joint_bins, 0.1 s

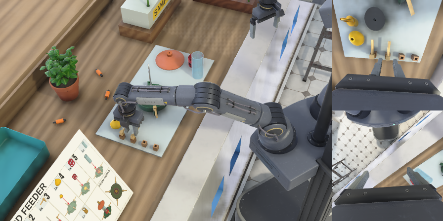R joints -50 24 -8 74 -11 96 43, 377 7 1268, 0 0 -100, 0 100 0, 110. L joints 65 31 23 56 -26 80 80, 351 670 1068, 0 0 -100, -81 -58 0, 30. Torso joints 581. Base. Camera -742 1033 2536, 58 -28 -77, -50 -87 -6

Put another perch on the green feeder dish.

128 128 128 128 128 128 128 255 128 128 128 128 128 128 128 70 128 128 128 128
